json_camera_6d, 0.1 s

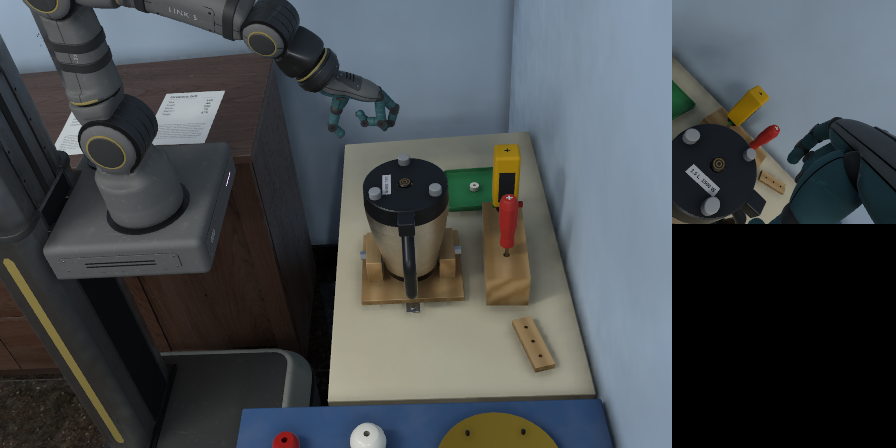R 43 -138 1061, 13 73 67, 99 -5 -13, 37, tips 13 4 99, 13 69 93, 5 37 62. Base. Camera 952, -13 -73 -67
{"arm": {"position": [0.043, -0.138, 1.061], "rotation": [0.056, -0.680, 0.731, 0.990, -0.055, -0.127], "gripper": 0.037, "thumb": [0.013, 0.004, 0.099], "index": [0.013, 0.069, 0.093], "middle": [0.005, 0.037, 0.062]}, "base": [0.000, 0.000, 0.000]}

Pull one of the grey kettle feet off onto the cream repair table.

{"arm": {"position": [0.055, -0.096, 1.102], "rotation": [0.057, -0.679, 0.732, 0.990, -0.055, -0.128], "gripper": 0.024, "thumb": [0.013, 0.014, 0.090], "index": [0.014, 0.062, 0.091], "middle": [0.005, 0.037, 0.062]}, "base": [0.000, 0.000, 0.000]}
